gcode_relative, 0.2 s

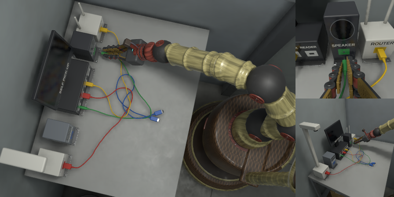R 697 -86 63, 80 9 -60, 10 -99 -1, 10. Camera 393 317 1491, 6 -19 -98, -94 -33 0

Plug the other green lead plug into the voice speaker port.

G91 G1 X0.3 Y1.1 Z-0.5 A0.0 B0.0 C0.0 S0.5
